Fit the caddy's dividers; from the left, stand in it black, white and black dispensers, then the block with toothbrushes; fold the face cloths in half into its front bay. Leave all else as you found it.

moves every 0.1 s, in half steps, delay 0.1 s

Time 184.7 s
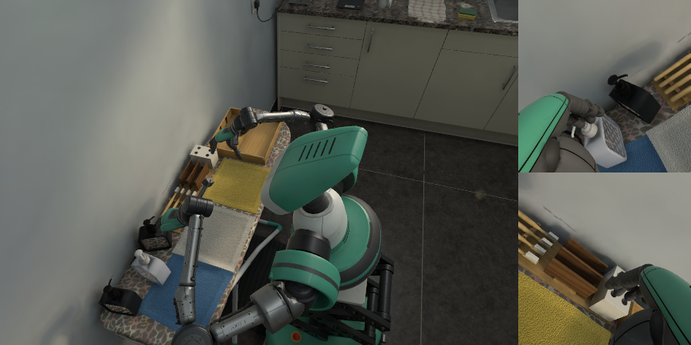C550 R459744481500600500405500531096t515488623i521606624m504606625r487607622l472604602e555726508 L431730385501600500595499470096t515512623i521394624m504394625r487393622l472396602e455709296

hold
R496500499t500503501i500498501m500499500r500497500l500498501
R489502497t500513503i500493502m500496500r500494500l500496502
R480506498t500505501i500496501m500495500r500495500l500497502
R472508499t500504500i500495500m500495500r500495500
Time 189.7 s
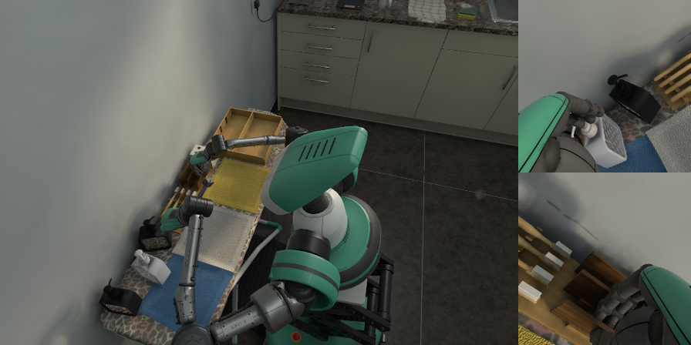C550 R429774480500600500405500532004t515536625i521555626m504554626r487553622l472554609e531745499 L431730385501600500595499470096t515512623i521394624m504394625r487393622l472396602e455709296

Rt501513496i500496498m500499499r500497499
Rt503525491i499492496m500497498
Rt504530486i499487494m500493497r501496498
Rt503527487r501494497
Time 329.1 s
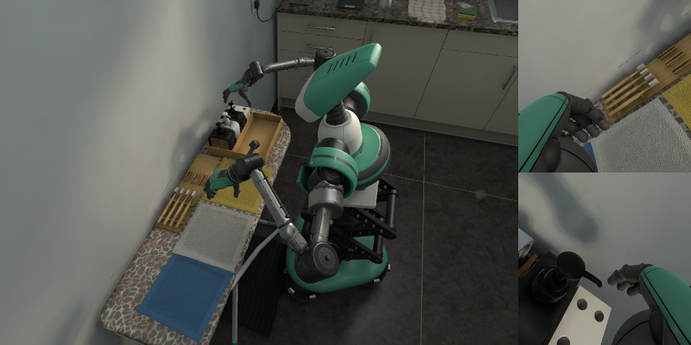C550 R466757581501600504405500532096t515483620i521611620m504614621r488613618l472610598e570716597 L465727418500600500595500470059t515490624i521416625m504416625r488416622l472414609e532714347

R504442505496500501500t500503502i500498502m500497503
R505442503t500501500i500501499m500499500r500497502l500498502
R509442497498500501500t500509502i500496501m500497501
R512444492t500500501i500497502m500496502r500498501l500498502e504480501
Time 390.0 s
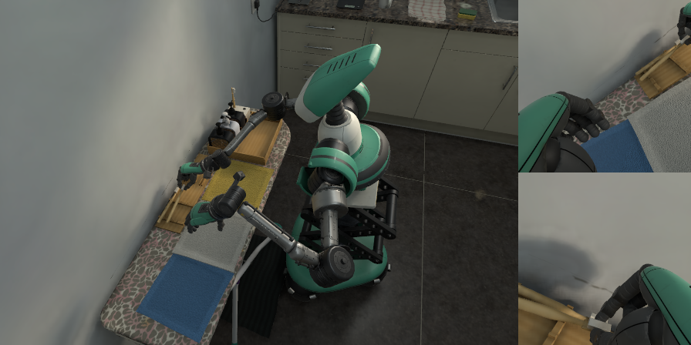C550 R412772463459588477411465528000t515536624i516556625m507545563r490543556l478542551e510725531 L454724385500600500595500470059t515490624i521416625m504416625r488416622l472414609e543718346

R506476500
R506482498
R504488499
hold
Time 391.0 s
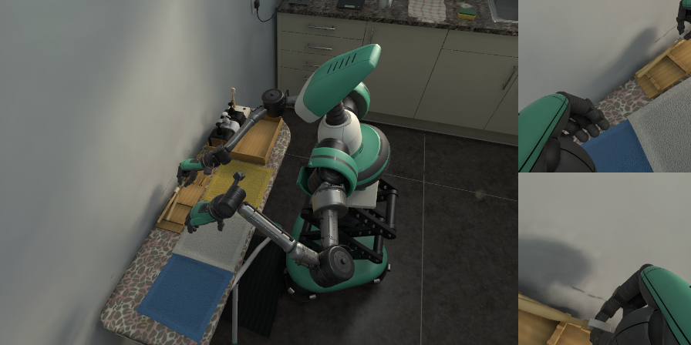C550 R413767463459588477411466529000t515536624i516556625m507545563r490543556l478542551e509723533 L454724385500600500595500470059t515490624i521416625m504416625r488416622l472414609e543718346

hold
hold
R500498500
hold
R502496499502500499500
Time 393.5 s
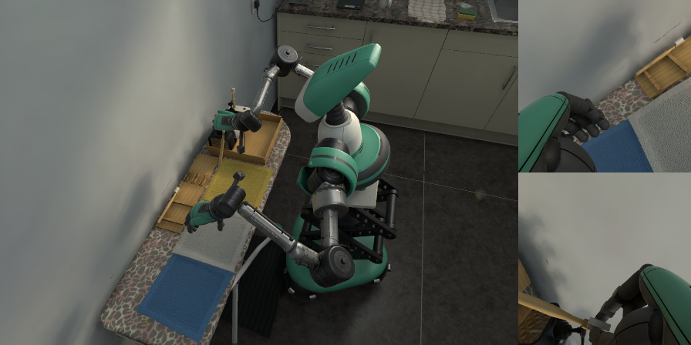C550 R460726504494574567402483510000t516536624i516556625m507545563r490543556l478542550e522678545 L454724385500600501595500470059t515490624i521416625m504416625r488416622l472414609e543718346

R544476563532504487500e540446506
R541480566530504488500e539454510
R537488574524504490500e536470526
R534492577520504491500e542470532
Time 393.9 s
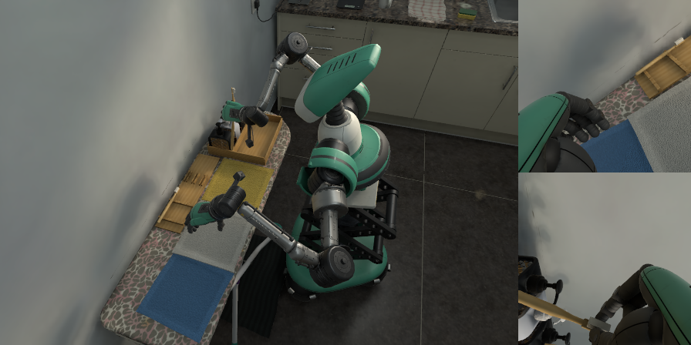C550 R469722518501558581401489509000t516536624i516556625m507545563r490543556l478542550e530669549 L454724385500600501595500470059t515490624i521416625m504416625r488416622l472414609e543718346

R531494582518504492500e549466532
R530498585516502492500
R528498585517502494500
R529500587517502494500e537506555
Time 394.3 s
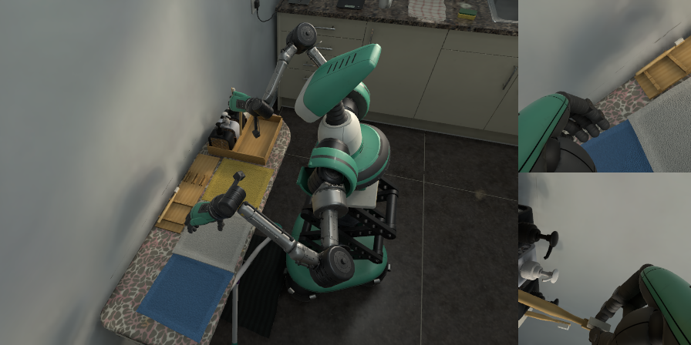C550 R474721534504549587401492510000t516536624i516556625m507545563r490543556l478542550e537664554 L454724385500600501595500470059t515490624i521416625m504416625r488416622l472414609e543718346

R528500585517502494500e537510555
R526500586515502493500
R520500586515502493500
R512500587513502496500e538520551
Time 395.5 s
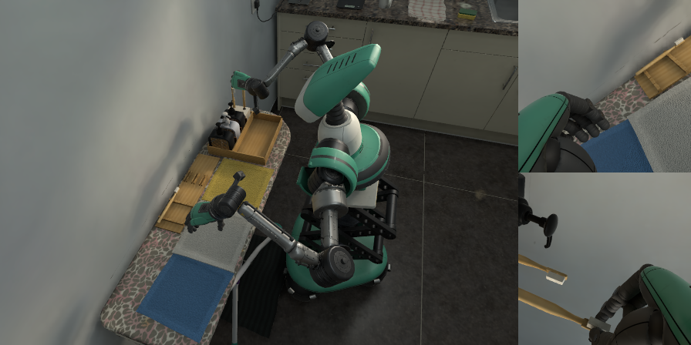C550 R474724579509534594401497511000t516536624i516556625m507545563r490543556l478542550e555677582 L454724385500600500595500470059t515490624i521416625m504416625r488416622l472414609e543718346

hold
R502498499
Rt501511496i501491497
hold
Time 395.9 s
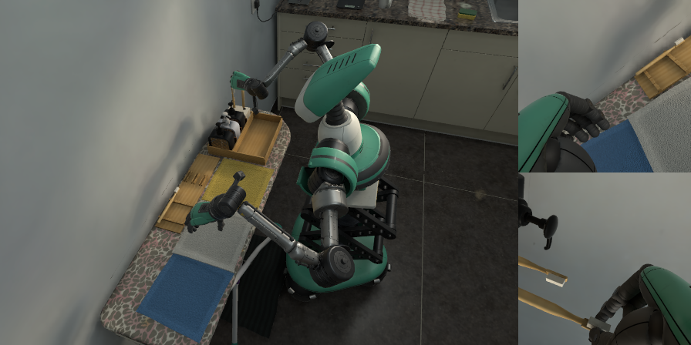C550 R473724579509534594401497511000t516536624i516556625m507545563r490543556l478542550e554677581 L454724385500600500595500470059t515490624i521416625m504416625r488416622l472414609e543718346

R501502502
R503504503
R503508503
R502508506
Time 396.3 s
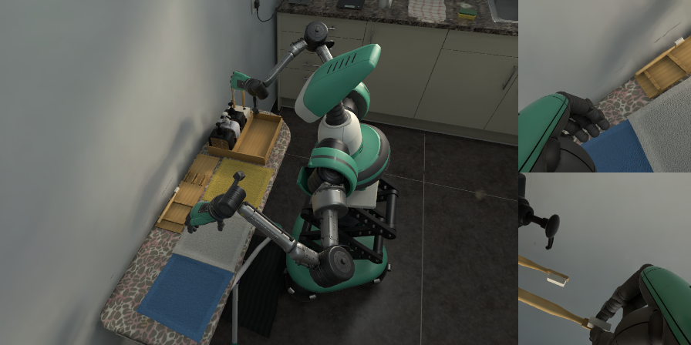C550 R473725579509534594401497511000t516537624i516556626m507545563r490543556l478542550e555678582 L454724385500600500595500470059t515490624i521416625m504416625r488416622l472414609e543718346

R501508504
hold
hold
hold
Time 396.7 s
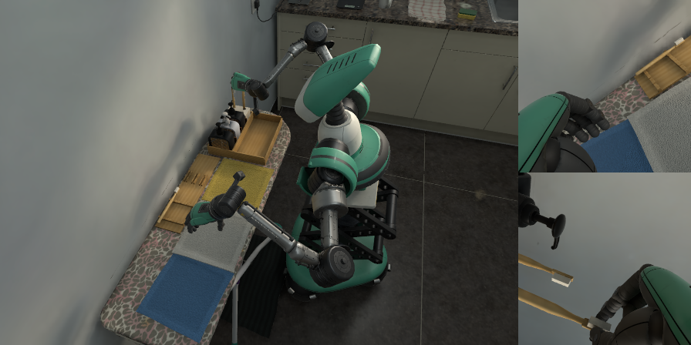C550 R474726580509534594401497511000t516537624i516556626m507545563r490543556l478542550e555678582 L454724385500600500595500470059t515490624i521416625m504416625r488416622l472414609e543718346

R501498497
R503498495
R501500497
R500502500
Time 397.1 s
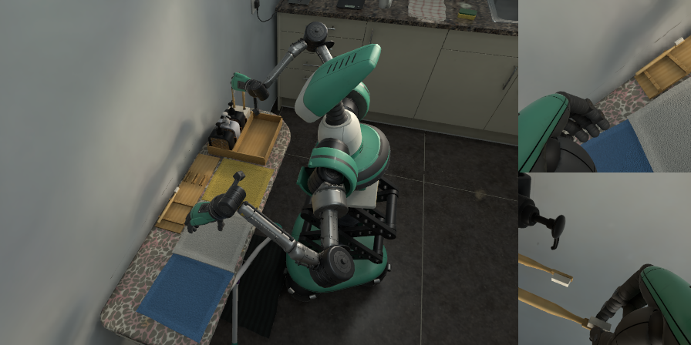C550 R474726579509534594401497511000t516537624i516556626m507545563r490543556l478542550e554678582 L454724385500600500595500470059t515490624i521416625m504416625r488416622l472414609e543718346

R500506500
R502510499
R502512499
R500512500
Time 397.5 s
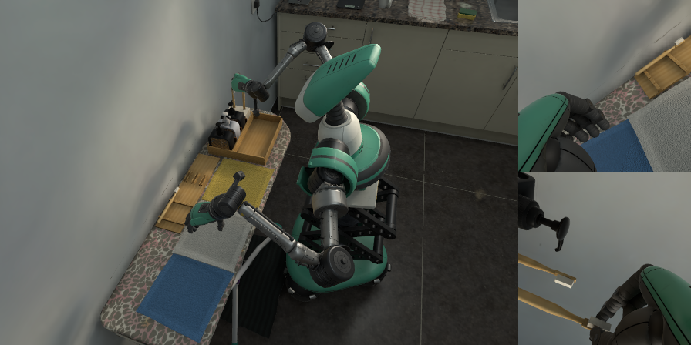C550 R474728579509534594401497511000t516537624i516556626m507545563r490543556l478542550e554678582 L454724385500600500595500470059t515490624i521416625m504416625r488416622l472414609e543718346

hold
R500502500
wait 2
R500504500t500510497i502489496
R500510500
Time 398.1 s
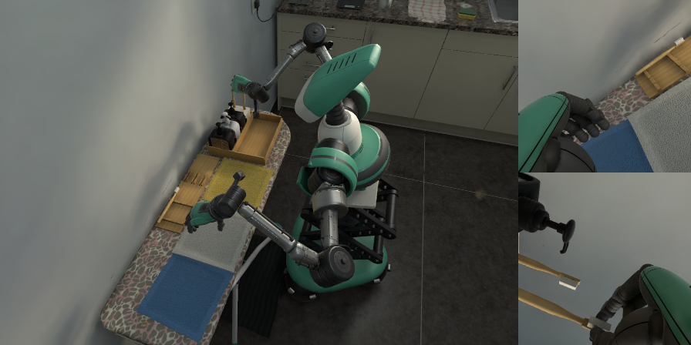C550 R474729579509534594401497511000t516537624i516556626m507545563r490543556l478542550e553679582 L454724385500600500595500470059t515490624i521416625m504416625r488416622l472414609e543718346

R500516500
R500520500
R500522500
R499524503
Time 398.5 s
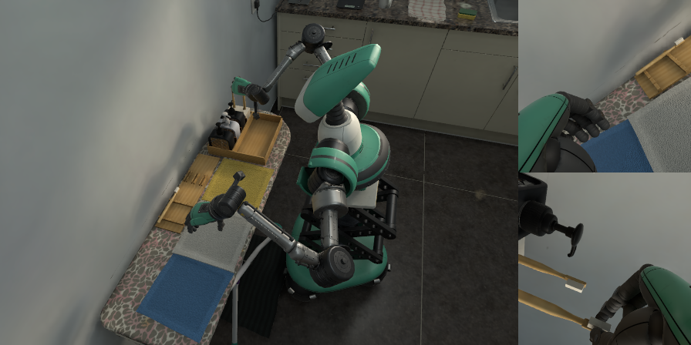C550 R474732579509534594401497511000t515537624i516556625m507545563r490543556l478542550e552680582 L454724385500600500595500470059t515490624i521416625m504416625r488416622l472414609e543718346

R499526503
R500526500
R500522500
R500520500
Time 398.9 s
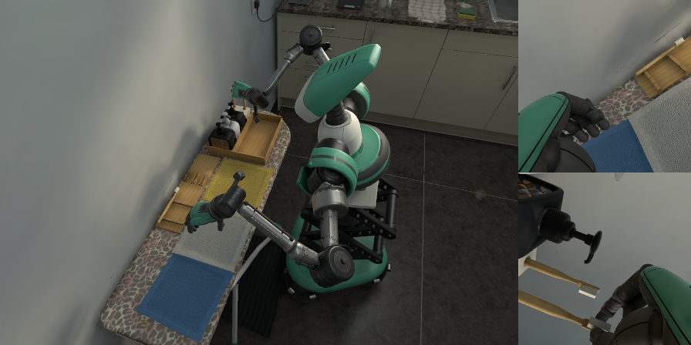C550 R474738579509534594401497511000t515537624i516556625m507545563r490543556l478542550e550682582 L454724385500600500595500470059t515490624i521416625m504416625r488416622l472414609e543718346

R498518501
R498512501
R500506500
hold
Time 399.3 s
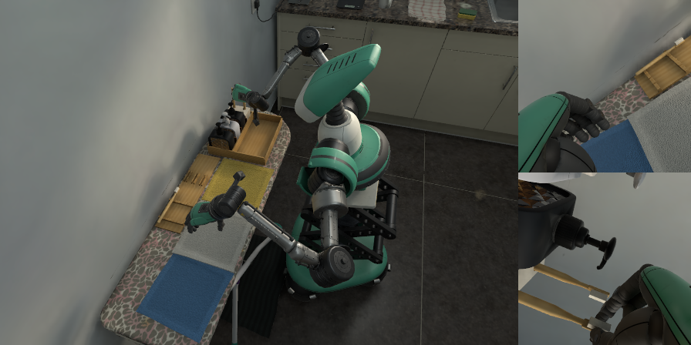C550 R473741579509534594401497511000t515537624i516556625m507545563r490543556l478542550e548683582 L454724385500600500595500470059t515490624i521416625m504416625r488416622l472414609e543718346

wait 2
Rt501505498i501495498
Rt499500500i500499500
Rt500499500i500501500
Rt500499500i500502500
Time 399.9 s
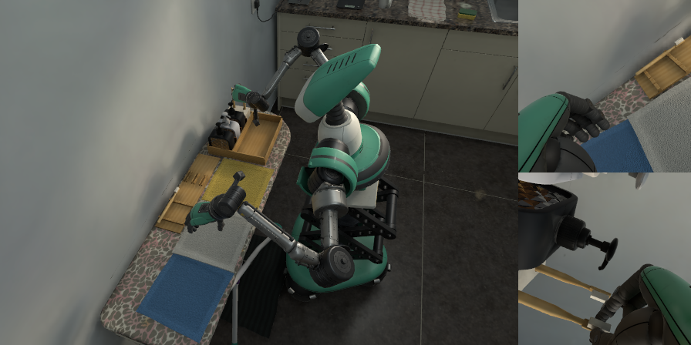C550 R473742579509534594401497511001t515535624i516557626m507545563r490543556l478542550e548683582 L454724385500600500595500470059t515490624i521416625m504416625r488416622l472414609e543718346

Rt500498500i500502500
Rt500497500i499503500
Rt500491500i499509500m500499504r500499504l500499503
Rt500493500
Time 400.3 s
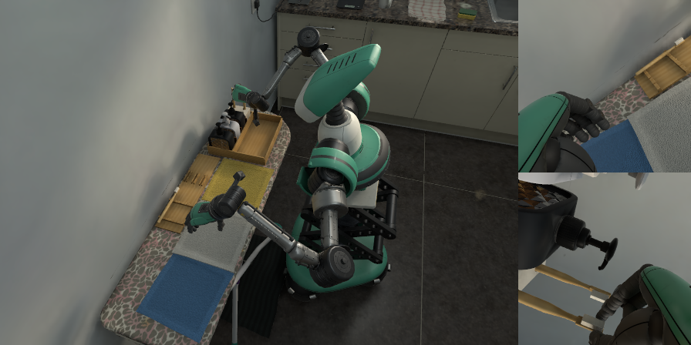C550 R473742579509534594401497511006t515532624i516561626m507544564r490543556l478542551e548683582 L454724385500600500595500470059t515490624i521416625m504416625r488416622l472414609e543718346

Rm500499508r500498507l501498506
Rl500499503
Rr499500503
Rm499500502r500500502l500500502
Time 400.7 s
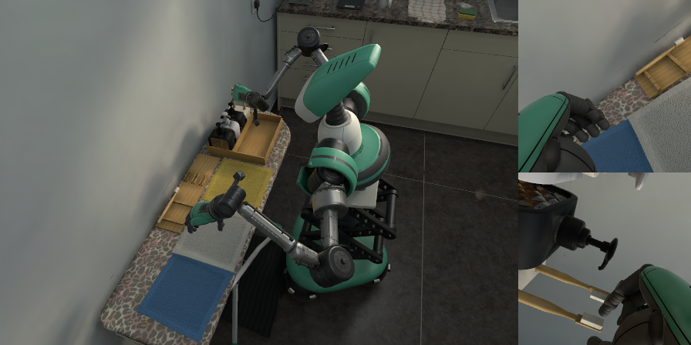C550 R473742579509534594401497511014t515527624i515567626m507543571r490541563l478540556e548683582 L454724385500600500595500470059t515490624i521416625m504416625r488416622l472414609e543718346

Rm499500502r500500502
Rm500500502
Rm500500502r500500502l500500502
Rr500499501
Rl501500501
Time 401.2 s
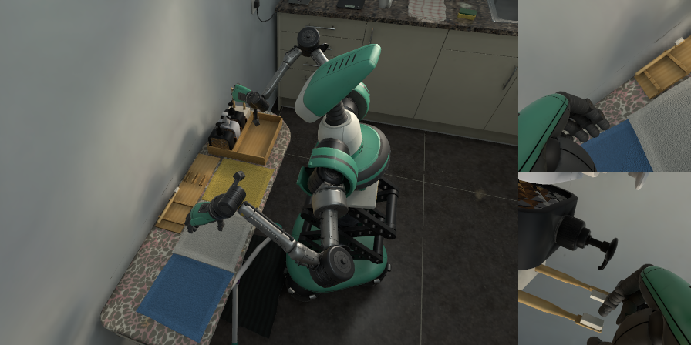C550 R473742579509534594401497511014t515527624i515568626m506543573r490541566l478540559e548683582 L454724385500600500595500470059t515490624i521416625m504416625r488416622l472414609e543718346

R501490497l501499501
R503476491
R503460476
R503450459498500501500
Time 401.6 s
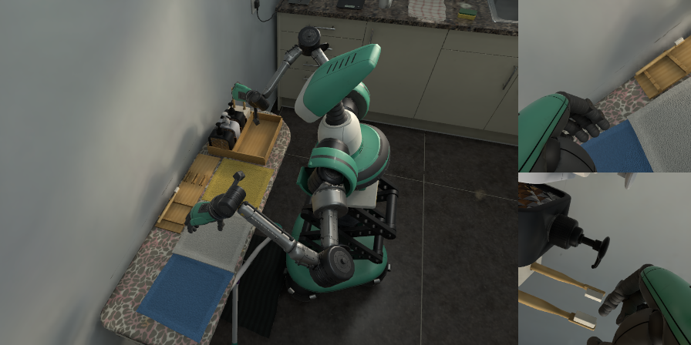C550 R474739578509534594401497511014t515527624i515568626m506543574r490540566l479539560e549682581 L454724385500600500595500470059t515490624i521416625m504416625r488416622l472414609e543718346

R499448441492498503500i500497499
R497452427485498507500t501505499i501493498m500501499r500501499l500500499
R494458418482498508500t500503500i499497500m500501501r500501500l500501500
R491466415480498509500i500498500m500501500l500500499
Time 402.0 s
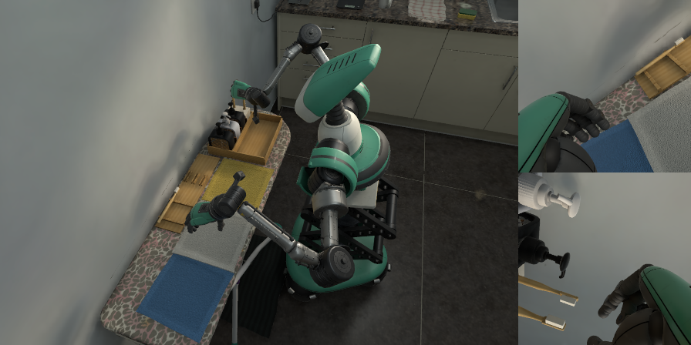C550 R473728565506541591401494510010t515529624i516563624m506543573r490540565l479539559e547678578 L454724385500600500595500470059t515490624i521416625m504416625r488416622l472414609e543718346

R488476418478496509500t500505499i500495499m500500498r500500498l500500498
R484486425472496511500t500499500i500501500m500500501r500499500l500499500
R479494431468496513500t500502500i500497500m500499500l501500500
R475500437466496513500t500498501i499503501m500500502l500500501
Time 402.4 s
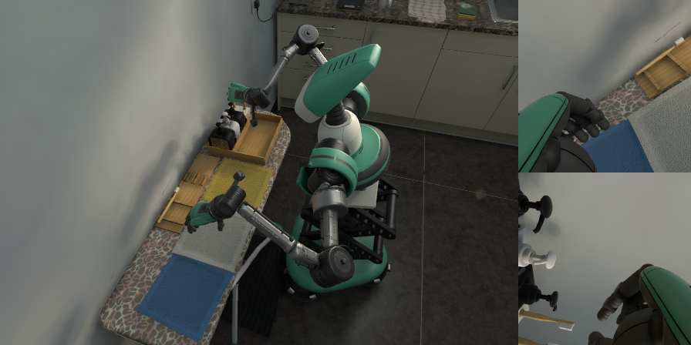C550 R470725548501557582401488509007t515531623i516562625m506544573r490540565l479539559e542675573 L454724385500600500595500470059t515490624i521416625m504416625r488416622l472414609e543718346

R474504439466494513500t500502500i500498500m499500500
R472506442465494516500t500499501i500502501m500500501l500500501
R474508441465494516500i500502500
R474508441467494515500
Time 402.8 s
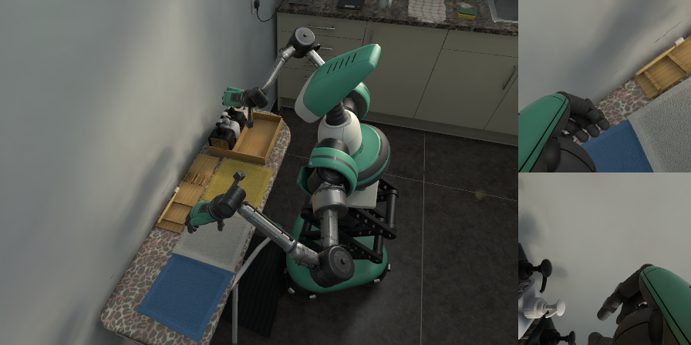C550 R463727533490576564403479509008t515530624i516563626m506543574r490540566l479539560e537678570 L454724385500600500595500470059t515490624i521416625m504416625r488416622l472414609e543718346

R474506441467494515500t500499500
R474508441465494516500
R474508441465494514500
R472508442466496513500
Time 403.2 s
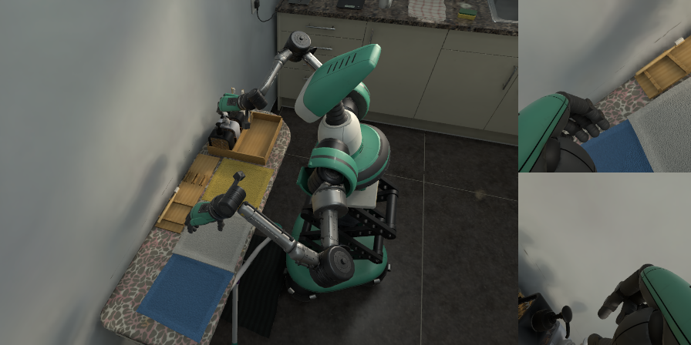C550 R458729521480587546405472511009t515530625i516564625m506543575r490540566l479539560e535681569 L454724385500600500595500470059t515490624i521416625m504416625r488416622l472414609e543718346

R470510442467496515500
R468516441467494515500
R460524444469494514500
R452532444474496511500
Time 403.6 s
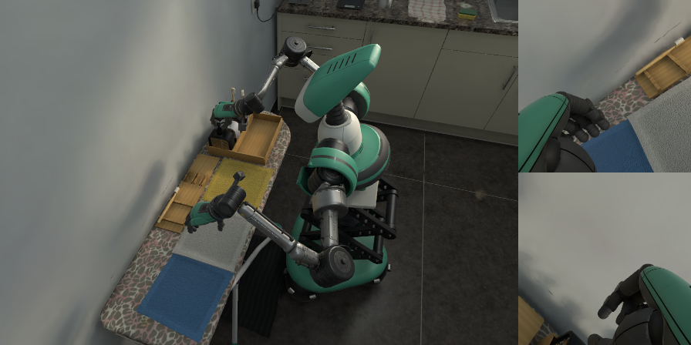C550 R451732508470592524407466516009t515530624i516564625m506543575r490540566l479539560e530685568 L454724385500600500595500470059t515490624i521416625m504416625r488416622l472414609e543718346

R446538444478496509500
R439544444480496509500
R436546447480496511500
R436548447480498511500
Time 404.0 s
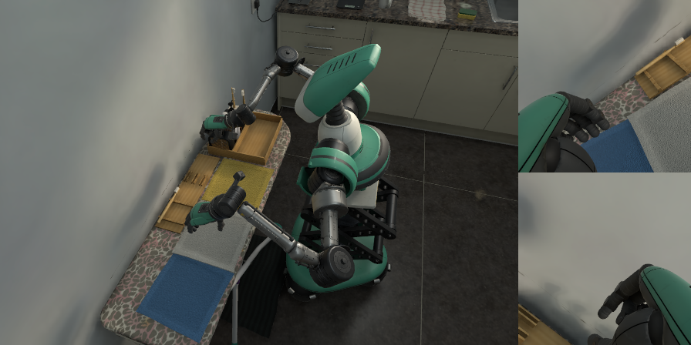C550 R438740496464593508409463519009t515529624i516564625m506543575r490540566l479539560e523692562 L454724385500600500595500470059t515490624i521416625m504416625r488416622l472414609e543718346

R438548447480498509500
R438548445480496509500
R436548445480496511500
R436548445480496511500
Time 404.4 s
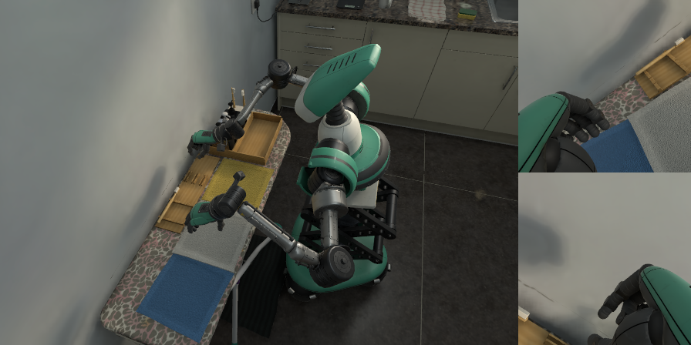C550 R423751482458590493411460523009t515529624i516564625m506543575r490540566l479539560e514704550 L454724385500600500595500470059t515490624i521416625m504416625r488416622l472414609e543718346

R438550447480498511500
R441552450480498511500
R446556452484498509500
R455558458e493568439
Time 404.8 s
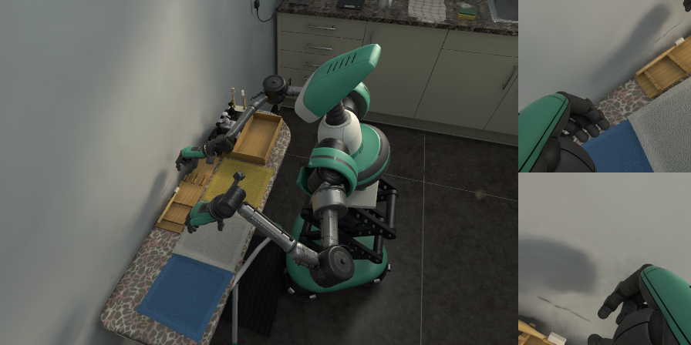C550 R412760473453586481413459527009t515529624i516564625m506543575r490540566l479539560e510713541 L454724385500600500595500470059t515490624i521416625m504416625r488416622l472414609e543718346

R466556467e498572444
R476548478e502556455
R485532486e503532470
R494514494e501512485
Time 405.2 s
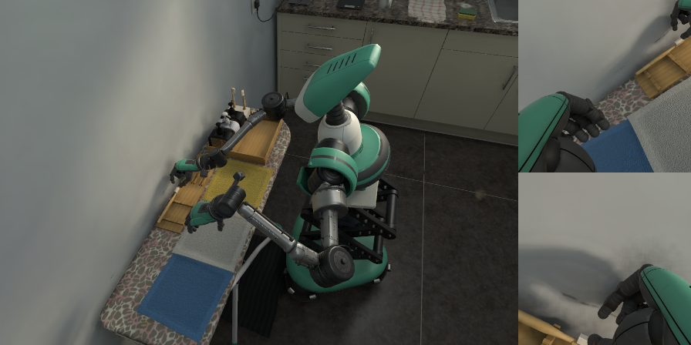C550 R405771466452585479413458527009t515529624i516564625m506543575r490540566l479539560e509725529 L454724385500600500595500470059t515490624i521416625m504416625r488416622l472414609e543718346

hold
hold
hold
R499504503
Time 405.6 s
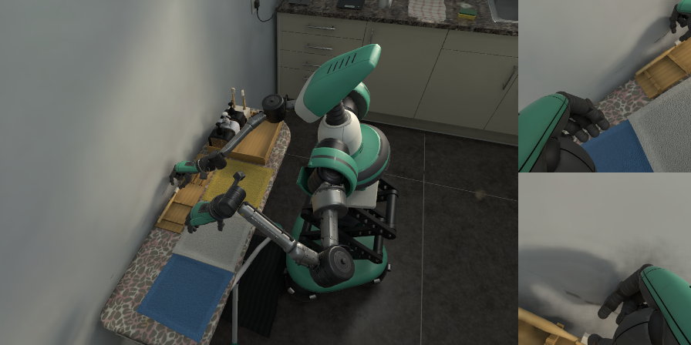C550 R405772466452585480414457527009t515529624i516564625m506543575r490540566l479539560e509727527 L454724385500600500595500470059t515490624i521416625m504416625r488416622l472414609e543718346

R499510503
R499514503
R496516501
R496518501
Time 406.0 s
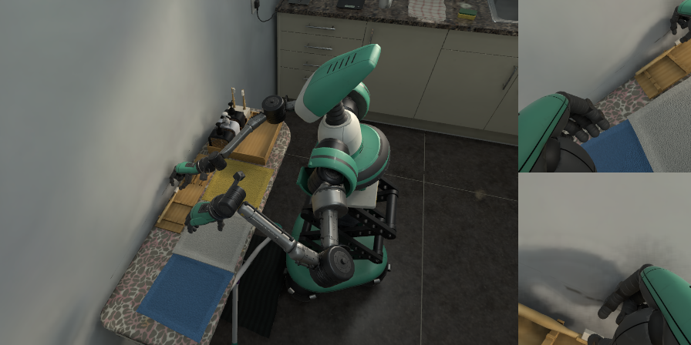C550 R404775466452585480414458527009t515529624i516564625m506543575r490540566l479539560e510728527 L454724385500600500595500470059t515490624i521416625m504416625r488416622l472414609e543718346

R497522503
R499522503
R499520503
R500514500
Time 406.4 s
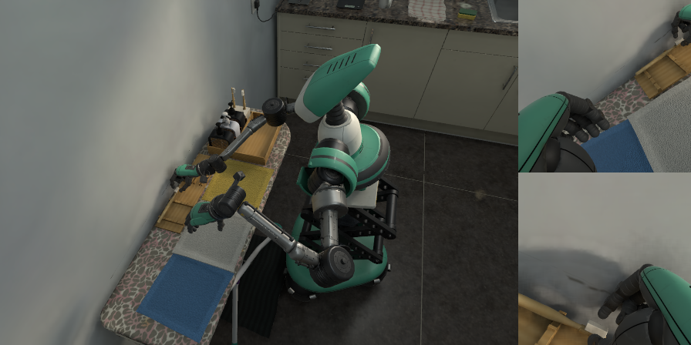C550 R404779466452585480414458527009t515529624i516564625m506543575r490540566l479539560e510730526 L454724385500600500595500470059t515490624i521416625m504416625r488416622l472414609e543718346

R500510500
hold
R500502500
hold
